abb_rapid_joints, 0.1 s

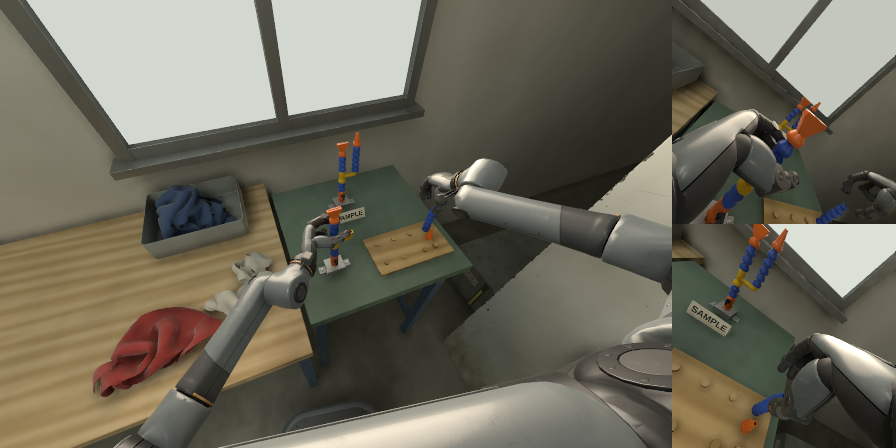R joints 31 75 -56 96 47 -32 42, 619 -394 965, 5 -2 -100, 99 9 5, 40, tips 16 19 124, 26 75 125, 6 75 125, -13 40 66. L joints 5 12 -31 87 -146 3 -117, 549 -99 996, 34 -92 -17, -94 -35 0, 33, tips 17 -22 124, 26 -72 125, 6 -72 125, -13 -40 67. Torso joints 794. Base. Head -10 51. Camera 125 -14 1543, 62 -11 -78, -17 -98 0
T_ROB_R: MoveAbsJ [30.6,75.4,-55.6,95.5,46.5,-31.7,41.8], vmax, fine, tool0;
T_ROB_R: g_MoveTo 39.7;
T_ROB_R: Set_thumb [16.3,18.5,123.6];
T_ROB_R: Set_index [26.1,74.6,124.9];
T_ROB_R: Set_middle [5.6,74.8,124.9];
T_ROB_R: Set_ring [-13.1,40.4,66.2];
T_ROB_L: MoveAbsJ [5.0,11.9,-31.4,86.6,-146.3,2.8,-116.9], vmax, fine, tool0;
T_ROB_L: g_MoveTo 33.1;
T_ROB_L: Set_thumb [16.5,-22.3,124.0];
T_ROB_L: Set_index [25.8,-71.9,124.6];
T_ROB_L: Set_middle [5.6,-71.8,124.5];
T_ROB_L: Set_ring [-13.1,-40.2,66.7];
Set_torso [793.5];
Set_base [0.0,0.0,0.0];
Set_head [-10.0,50.9];

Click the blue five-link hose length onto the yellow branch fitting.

T_ROB_R: MoveAbsJ [31.7,74.6,-57.1,90.4,50.9,-28.6,36.6], vmax, fine, tool0;
T_ROB_R: Set_thumb [16.4,18.4,123.6];
T_ROB_R: Set_index [25.9,74.6,124.9];
T_ROB_R: Set_middle [5.6,75.5,124.9];
T_ROB_R: Set_ring [-13.2,40.4,66.3];
T_ROB_L: MoveAbsJ [4.9,12.1,-31.4,86.8,-147.5,2.9,-115.7], vmax, fine, tool0;
T_ROB_L: g_MoveTo 33.4;
T_ROB_L: Set_thumb [16.5,-22.0,124.0];
T_ROB_L: Set_index [25.3,-72.1,124.6];
T_ROB_L: Set_middle [5.6,-71.8,124.9];
T_ROB_L: Set_ring [-13.1,-40.2,66.8];
Set_head [-10.2,50.9];
